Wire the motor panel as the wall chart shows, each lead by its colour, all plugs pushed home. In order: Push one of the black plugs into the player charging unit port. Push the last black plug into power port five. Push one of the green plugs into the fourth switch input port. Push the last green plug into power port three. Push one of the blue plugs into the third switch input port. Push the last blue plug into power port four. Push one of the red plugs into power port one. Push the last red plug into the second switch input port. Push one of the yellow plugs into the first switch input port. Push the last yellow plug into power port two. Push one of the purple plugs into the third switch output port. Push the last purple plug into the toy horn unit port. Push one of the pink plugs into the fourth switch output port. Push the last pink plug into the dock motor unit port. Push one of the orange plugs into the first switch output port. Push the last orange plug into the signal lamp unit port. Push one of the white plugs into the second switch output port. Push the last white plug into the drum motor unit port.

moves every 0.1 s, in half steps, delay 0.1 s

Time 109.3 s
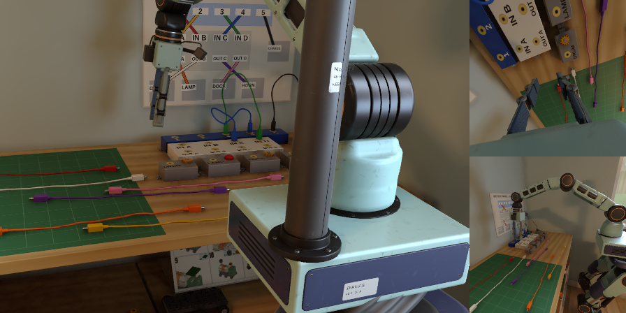C519 R452594576492600498532500405046e508501508

R460506472511474476500
R460508472511474476500
R461508475513476475500
R465510478516478473500
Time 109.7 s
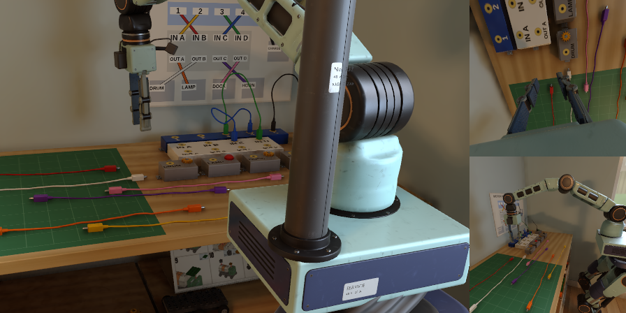C519 R444595570510599506550500413046e495505502

R467516478515478475500
R470520481517480476500
R472520482520482474500
R470522479522482473500
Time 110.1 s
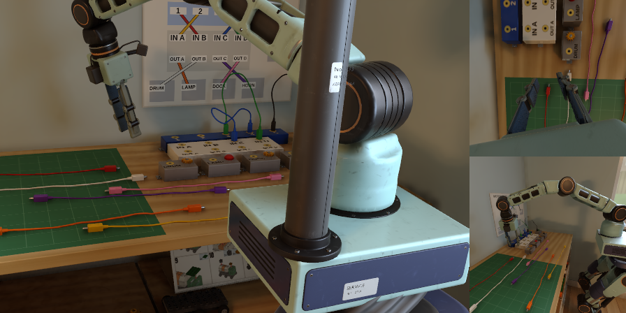C519 R437599565527594522563500422046e482510495

R472522482523484475500
R474522482523486475500
R472524482523488475500
R470524481525490478500
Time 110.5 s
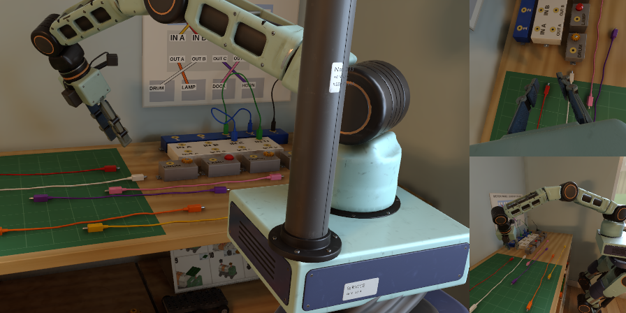C519 R431604561541582541571500430046e471519485

R472522482522492479500
R476520483517494484500
R479518486511496489500
R484512489508496494500
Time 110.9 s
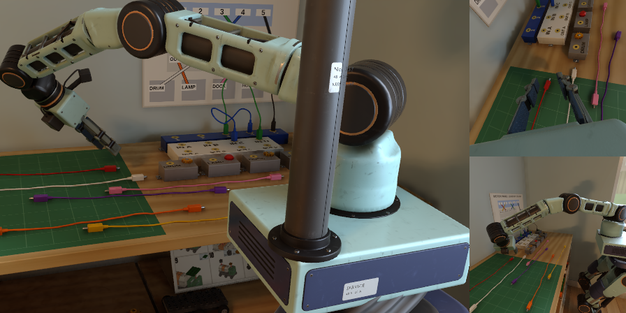C519 R425608557548570553574500433046e464531479

R491508495
R496504499
R498502499500500500500
hold
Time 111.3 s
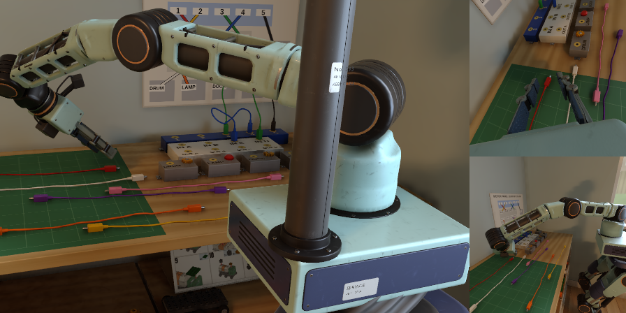C519 R424609557548568555575500434046e463534478

hold
hold
R499504502500500500491
R501508504
R505520512
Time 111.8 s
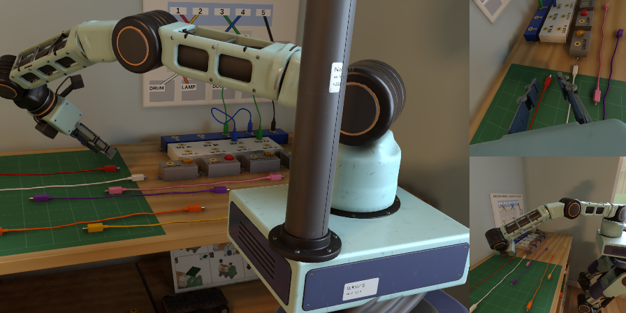C519 R424610557548568555575500434037e463535478

R509532519500502500500
R509542519
R506542516
R504534509
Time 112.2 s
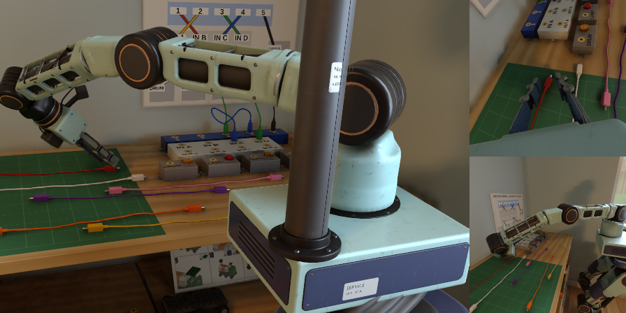C519 R425618561549568554574500433037e464544480

R503526505
R501514502
R499510502
hold
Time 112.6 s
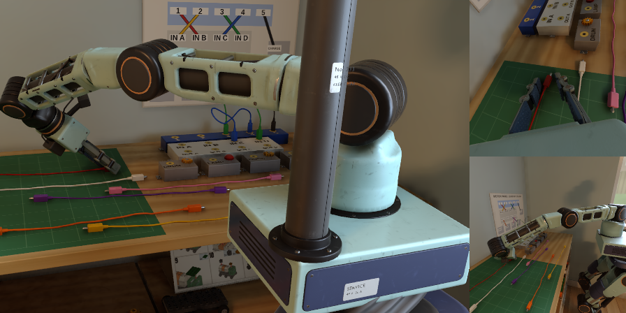C519 R426621561549568555574500433037e464547481

R499510502500500500490
R499510502500500500490
R499510502499500502490
R499510502498500501490
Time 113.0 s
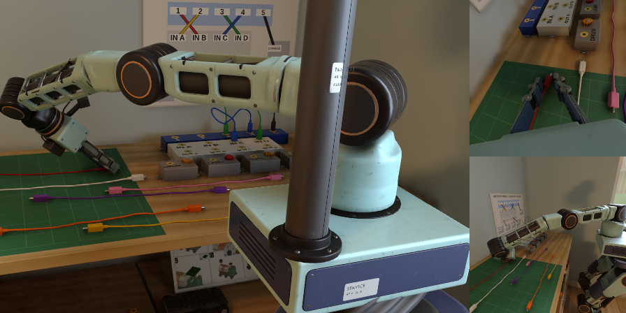C519 R426621561549568555574501433027e464547481

R499510502498500501473
hold
hold
hold
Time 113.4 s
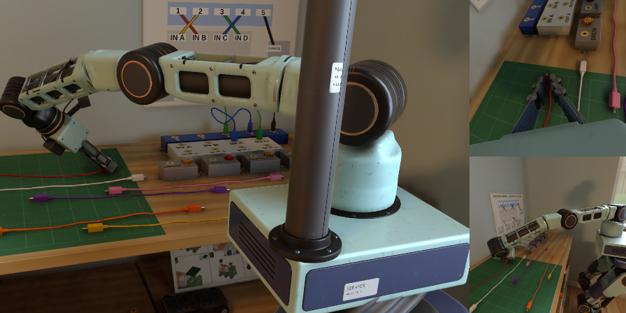C519 R426621562549568555574501433012e464548481

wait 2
R500506500
R500504500
R502498499
R503488497
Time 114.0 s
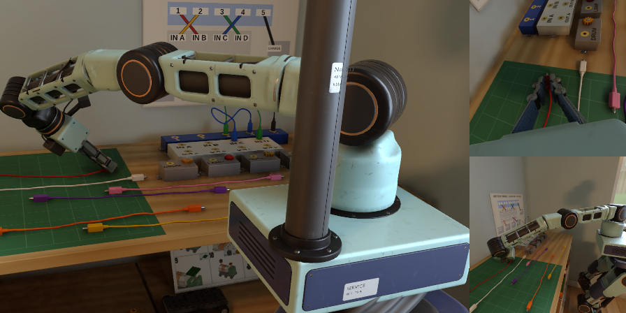C519 R426621562549568554574500433012e464546481

R507470496
R514454494498502501500
R527442491495506505500
R543440489492510508500
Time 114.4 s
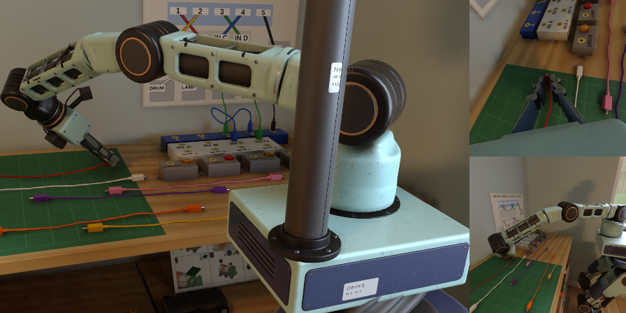C519 R428614560549569553574500432012e465530480

R558438487487514511500
R566440487484518514500
R571442491483522518500
R575446492481524522500
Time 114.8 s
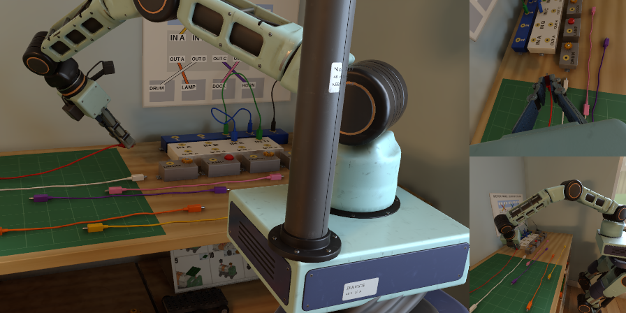C519 R441600558546579541566501425012e476505483

R577448492481524522500
R579446491481524524500
R579450491483524524500
R581452493485524525500
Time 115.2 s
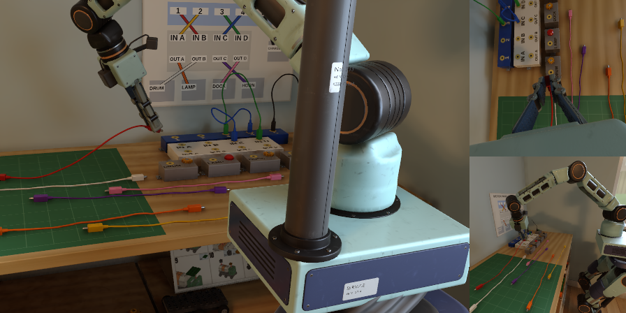C519 R458589556536590523551501414012e494486486

R581460492485524525500
R584468490487524525500
R586480491489522526500
R588488489489522526500
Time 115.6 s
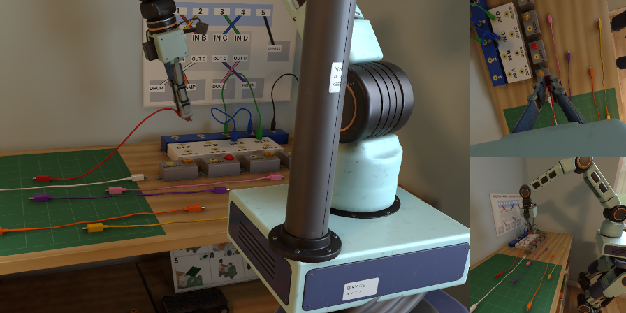C519 R477581554520598509535501406012e513474484

R592494490491524526500
R588498491492524527500
R575500498494522528500
R558502508494522528500
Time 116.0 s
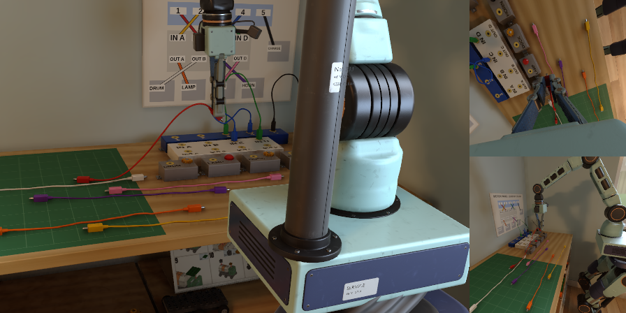C519 R496580552500600501518501402012e529467481

R530506525496522528500
R503510542496522528500
R478514556498522529500
R458516567503524528500
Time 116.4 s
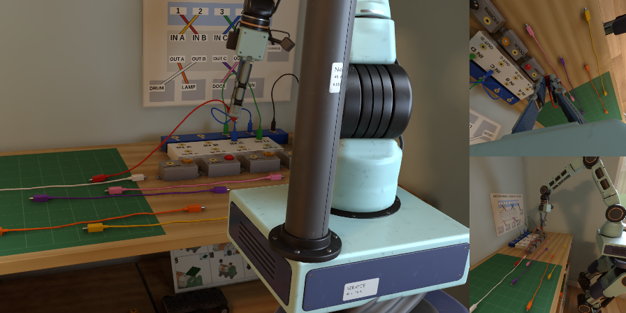C519 R501581559479598499501499400012e536470487

R449516573505524528500
R443516578504524530500
R443516578506524531500
R441516577506522529500
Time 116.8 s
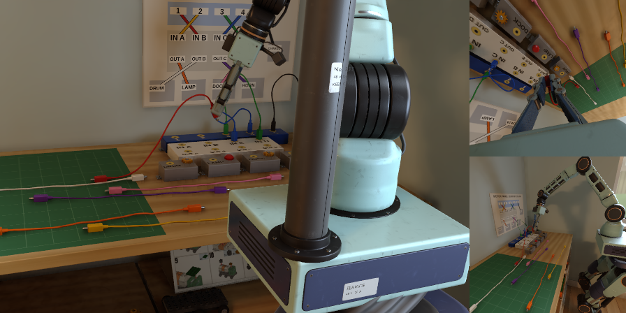C519 R490585575459591507483499401012e539478498

R444518576509522527500e505542543
R446522576509522525500
R452530570510520524500
R461538564509518519500
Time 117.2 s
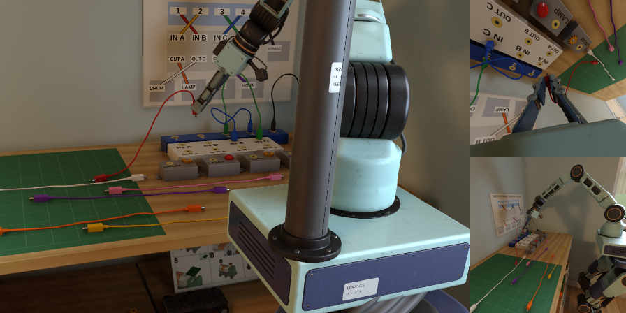C519 R478589591444581519467499405012e540489508

R472546555506512514500
R478552548506508508500
R480552540
R480546534501502502500
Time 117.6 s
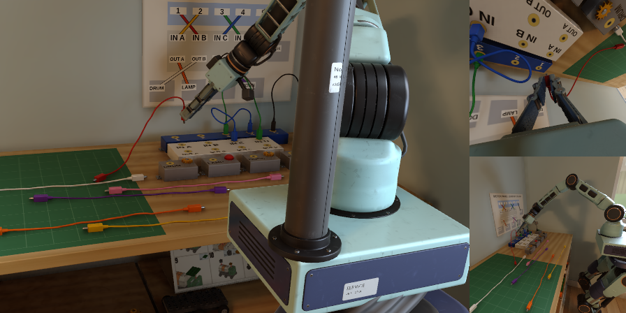C519 R472600603439574527460500408012e540501516

R479534530
R479520523
R481510515
R487506511
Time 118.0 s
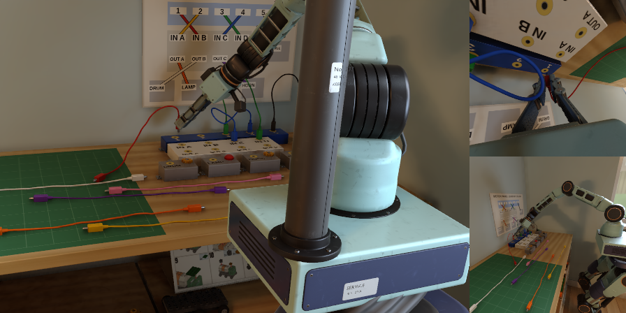C519 R468606609438574527460499408012e536509520

R494502507
hold
hold
R500504500
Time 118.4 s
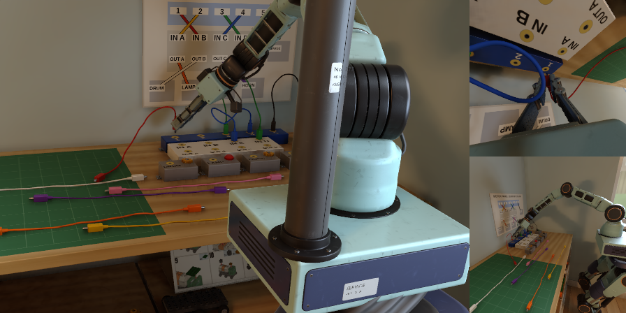C519 R467607610438574527459500409012e536510520

R500508500
R500512500
R499512502
R499512502
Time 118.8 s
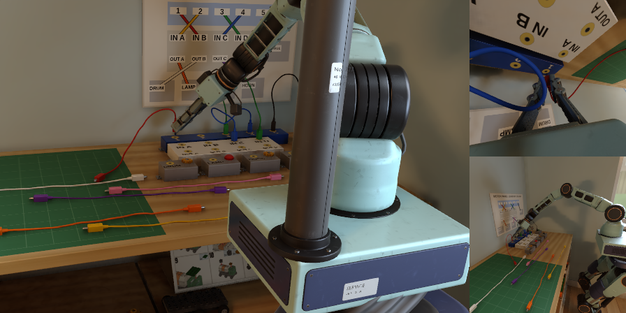C519 R467609610438574527459500409012e536512521

R500510500502500499500
R500510500
R500512500
R500516500
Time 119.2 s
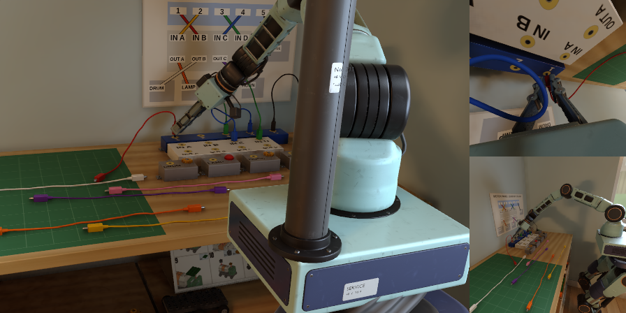C519 R467611610438574528460501409012e536512521

R500520500
R500526500
R500528500
R500530500
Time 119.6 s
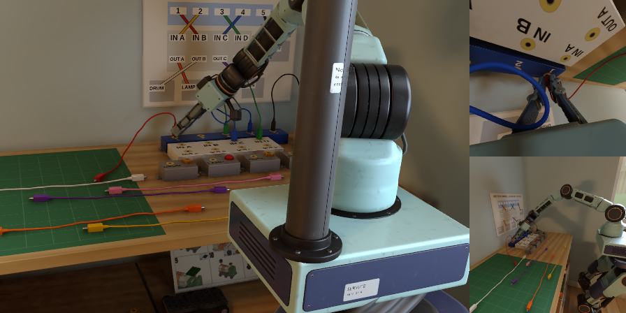C519 R467612610438573528459501409012e537514522

R499526502
hold
hold
R500516500
R500506500
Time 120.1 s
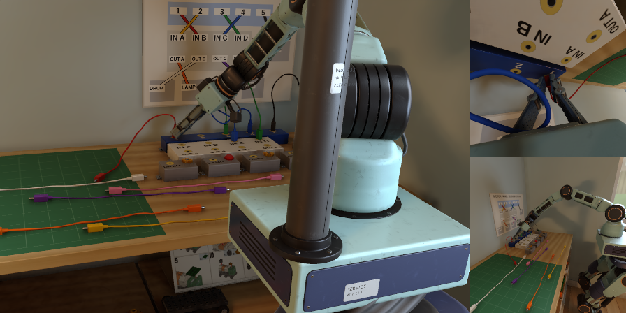C519 R467613610438573528460501409012e537514522

R500502500
R500498500
R500498500498500499500
hold
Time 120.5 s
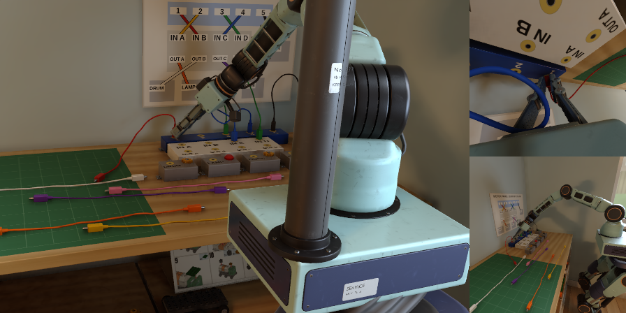C519 R467613610439574528459501409012e536513522

hold
hold
R500498500500500500512
hold
hold
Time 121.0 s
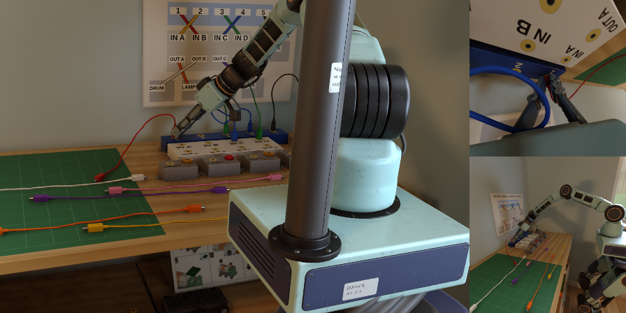C519 R467612611439574528459500409016e536513522

hold
hold
hold
R502498499
R505492497
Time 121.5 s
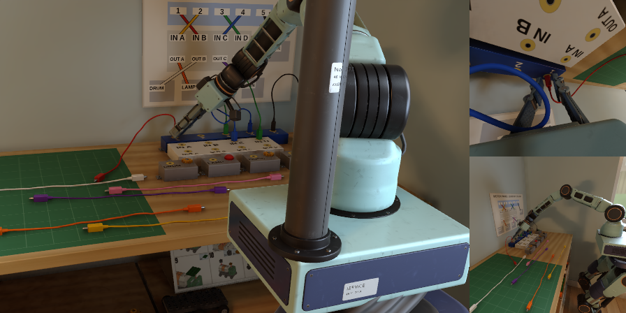C519 R467612610439574528460500409024e536513521

R507486498
R512480495
R519472493500502500500
R521462491500506500500
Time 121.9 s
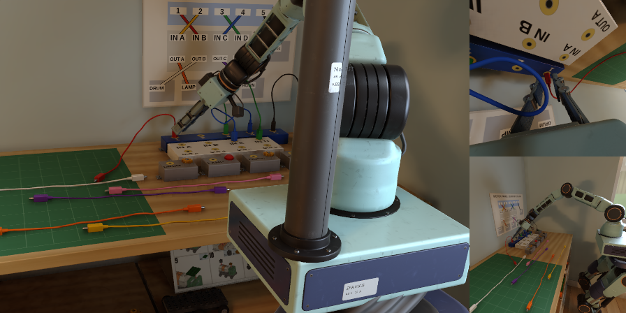C519 R470608609439574528459501409024e538509520

R521460491499510498500
R519460491499516498500
R517462492499522498500
R514466494497526497500
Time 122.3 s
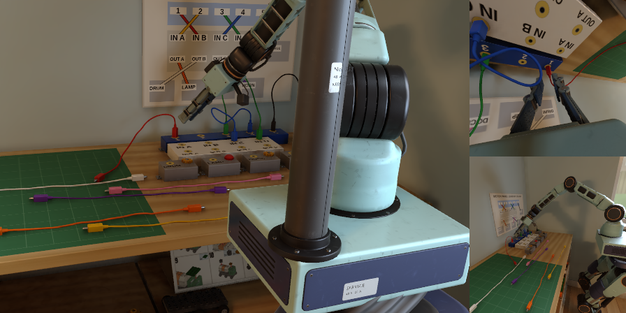C519 R474599608444575535448501415024e539498514

R508468494495532496522
R503472490495534495500
R499478487495536495500
R492486483493536494500
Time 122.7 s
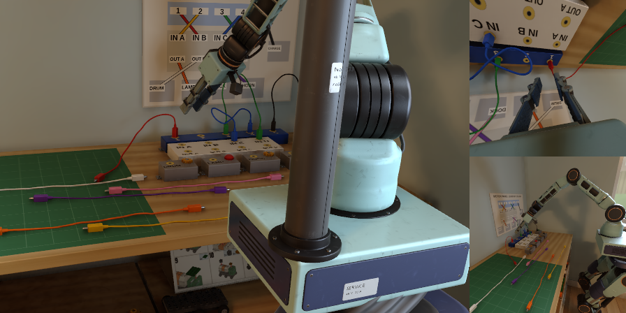C519 R475592606456577546428500430045e530488506

R485492479493536494500
R480496476493536494500
R476500473491536493500
R475502472490536493500
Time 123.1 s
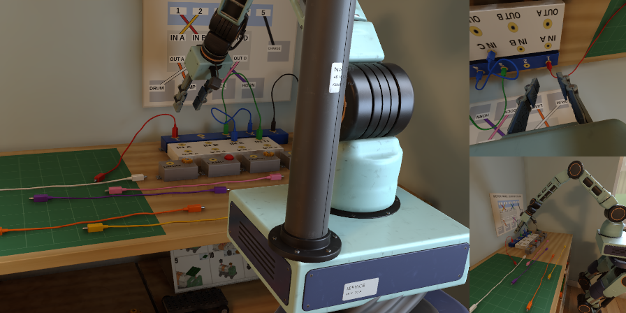C519 R471591600472581551412499452046e511484495

R473502472490536493500e386522441
R473502472490534493500e395530444
R473502470487534494500e412536452
R473502470485534496500e424540460
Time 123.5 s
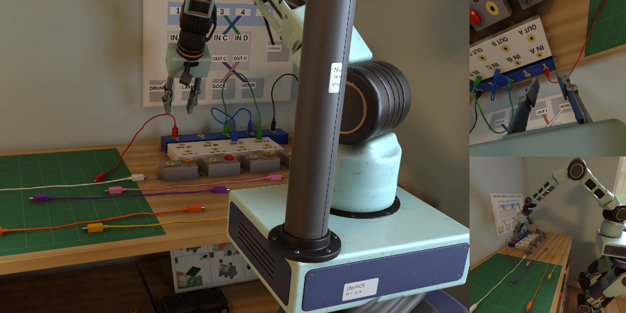C519 R465591594488587549403500477046e489489484

R473502470485534496500
R473504470485532496500
R473506470482532497500
R475508470479530500500
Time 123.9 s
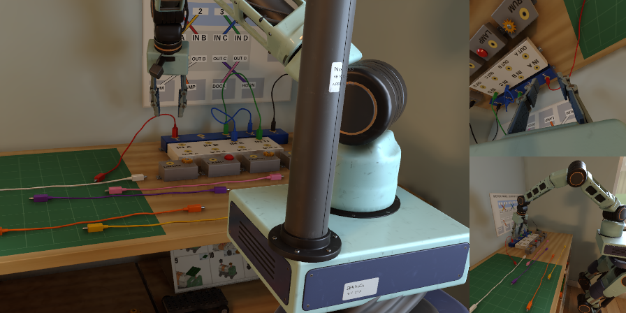C519 R459592587501592539400501502046e478498479

R473508470479530502500
R475506472479530502500
R473506470478528504500
R473508470478526506500
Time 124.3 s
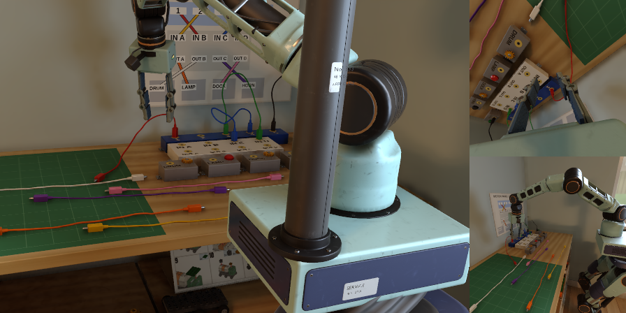C519 R454593581506597522403501525046e476505483

R473508472475526508500
R473508472475524509500
R475508470474522511500
R475508472473522513500
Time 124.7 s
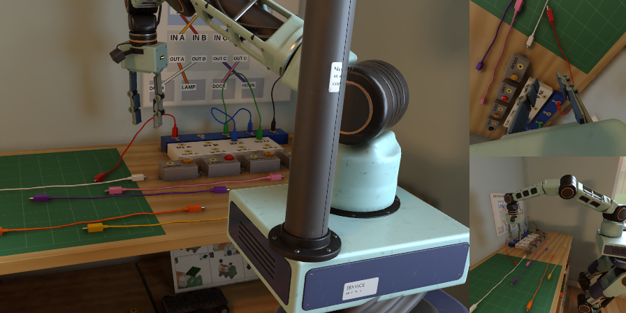C519 R448595574502600503409501542046e479511491

R476512475473522515500
R477516477472520517500
R480516476472518519500
R481516478474516520500
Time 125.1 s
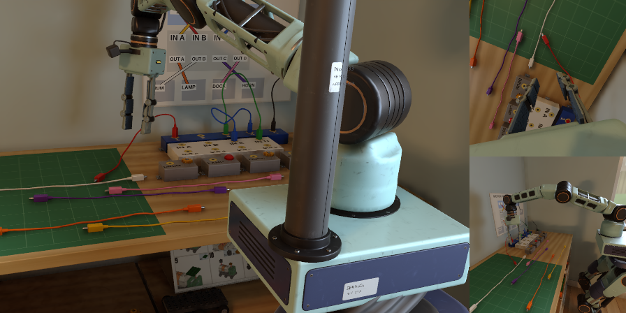C519 R443598568489598483417501556046e484517500

R481518480474514520500
R479518480473512522500
R481520480473512524500
R481520480473512524500
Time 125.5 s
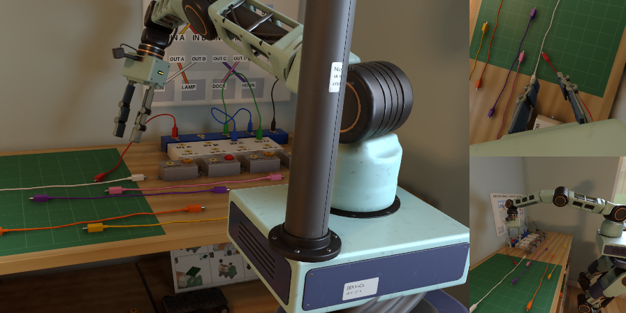C519 R438602564472590466423500564046e490523507

R481520480473510524500
R479518480475508522500
R481518480478508521500
R481518480483506518500
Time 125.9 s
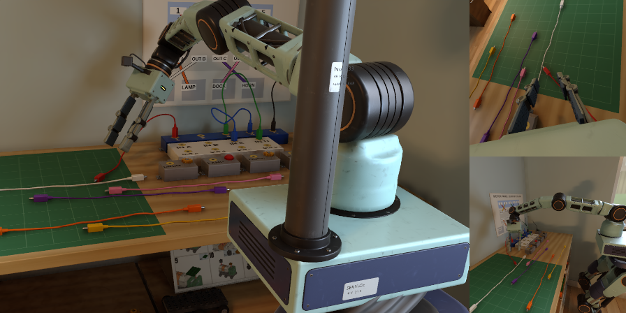C519 R434606559455576453428501569046e495531513

R484518483486504515500
R487514486491502510500
R490508491
R493504494499500502500
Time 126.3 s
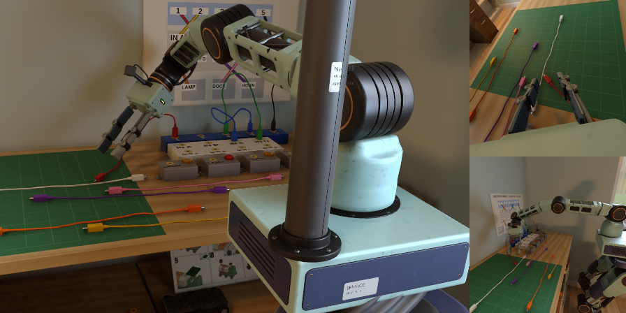C519 R431609556449569449429500571046e496534514

hold
hold
R500500500
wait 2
R499502498500500500488
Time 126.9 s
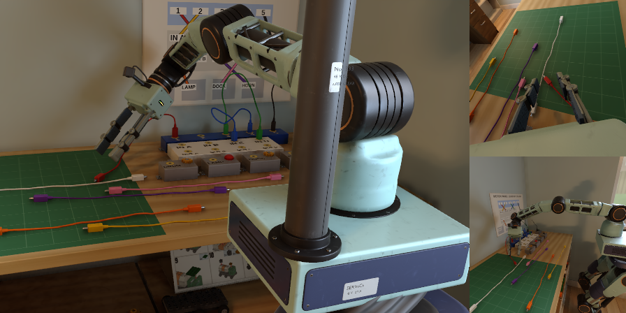C519 R430610556449569448429500571046e496534514

R497506495
R494516490500496500500
R490526485500494500500
R488536482498494499500
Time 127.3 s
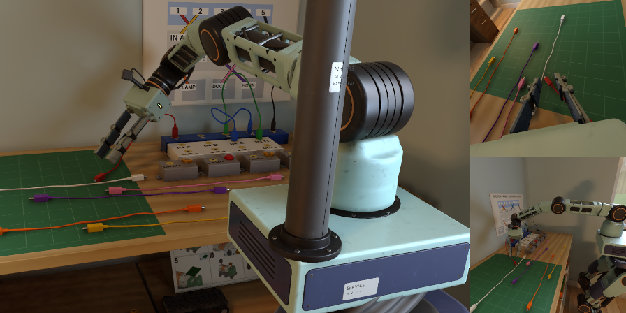C519 R429613554450569447428500569034e495536513

R488536482500494500500
R493530488
R496522493
R499514498
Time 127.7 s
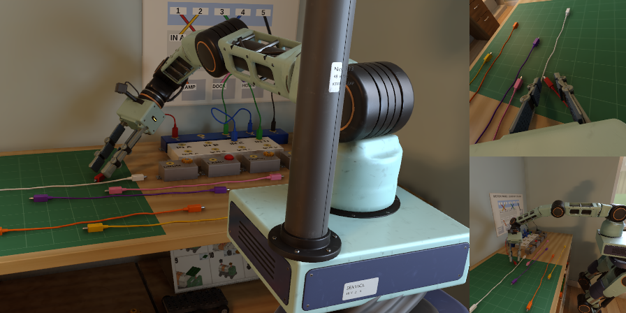C519 R427620551451569446426500567034e494541513

hold
hold
R499500502500500500478
hold
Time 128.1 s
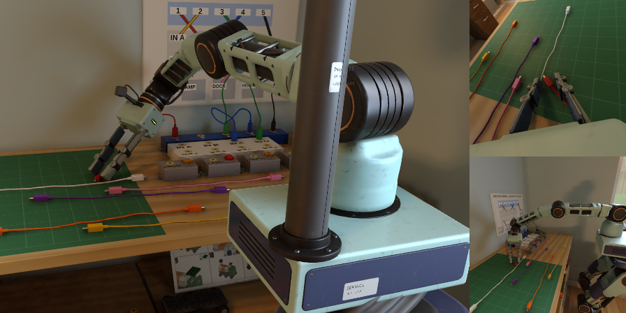C519 R427620551451569446426500567034e494541513

hold
hold
hold
hold
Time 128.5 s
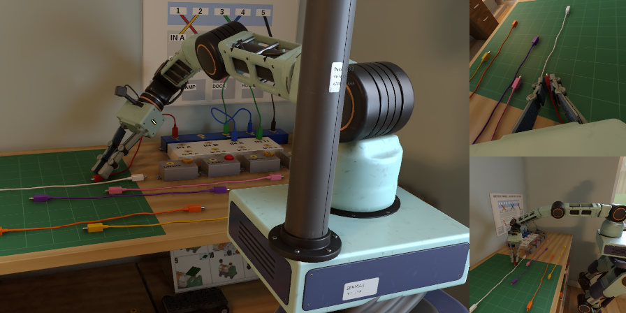C519 R427620551451569446426500567013e494542513

hold
R500504500
R500508500
R500512500
R500514500
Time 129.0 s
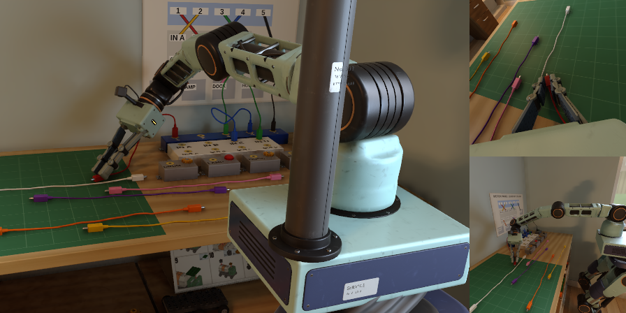C519 R427621551451568446426500567013e495543513

hold
hold
R500508500501500498493
R500508500501500498493
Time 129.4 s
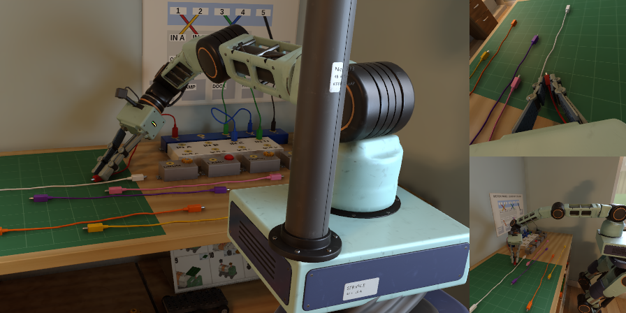C519 R427622551451568446426500567013e495543514

R500508500500500500493
hold
R500508500501500498500
hold
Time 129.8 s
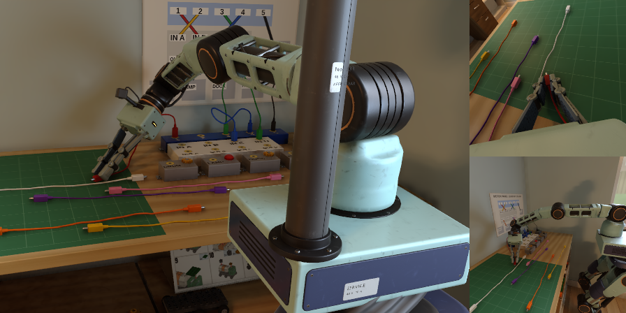C519 R427622551451568445426500567012e495544514

hold
R500506500
R500504500
R501498502
R503488503
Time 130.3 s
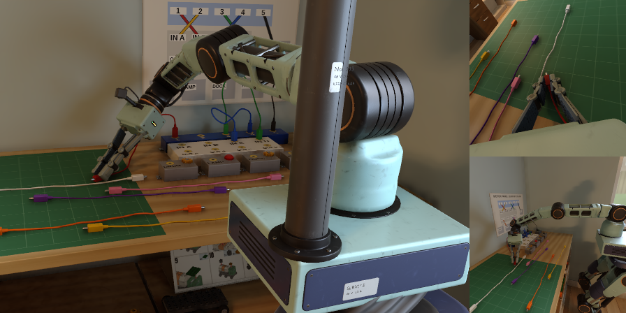C519 R427621551452569446426501567012e495543514

R508472508503498497500e495484496
R513462512507494496500
R519454516511492491500
R526452518514490487500
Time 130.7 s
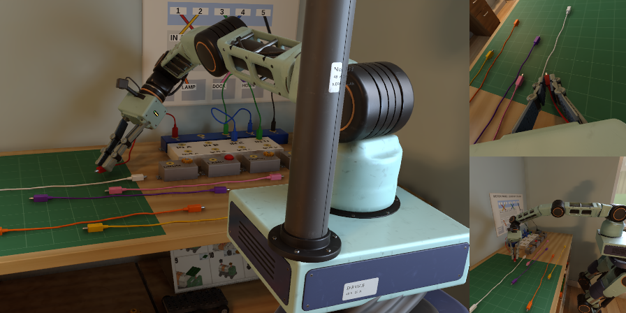C519 R430614554456573448424500565012e494538513

R533452522519486485500
R537454523524482482500
R539454525526482480500
R539454525528482481500
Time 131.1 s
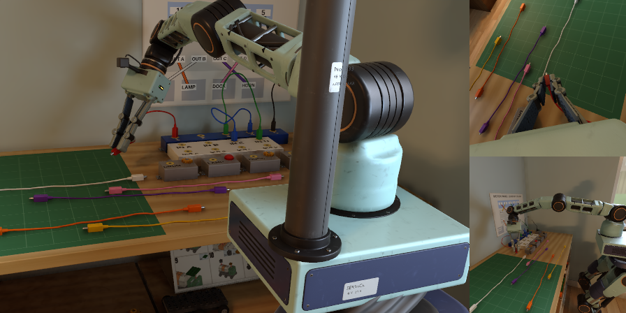C519 R438603559472586457416500555012e492527509

R541458526528482483500
R543462524528482483500
R545470523530482483500
R550478522531482486500e472438444
